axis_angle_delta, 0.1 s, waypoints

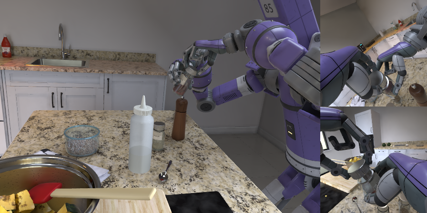R 479 -34 1160, 3 74 -67, 91 26 32, 39, tips 15 19 124, 23 73 125, 6 74 125, -10 43 56. L 456 -16 1219, 37 -24 -90, -76 47 -45, 32, tips 15 -22 124, 25 -71 125, 6 -69 125, -10 -43 56. Camera 697 848 1353, -15 -94 -30, -99 13 8

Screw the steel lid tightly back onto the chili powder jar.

right position: 0.0 0.0 0.0; rotation: 0.74 0.64 -0.22 0.1; gripper: 2.5; thumb: 0.4 4.3 -1.7; index: -0.2 -2.3 -0.7; middle: -0.1 -2.2 -0.9; ring: 0.0 -0.1 0.0
left position: 0.2 0.0 -0.2; rotation: 0.31 -0.44 -0.84 4.5; gripper: 1.8; thumb: 0.4 -4.2 -1.7; index: -0.3 2.4 -0.8; middle: -0.1 2.0 -0.8; ring: 0.0 0.0 0.0
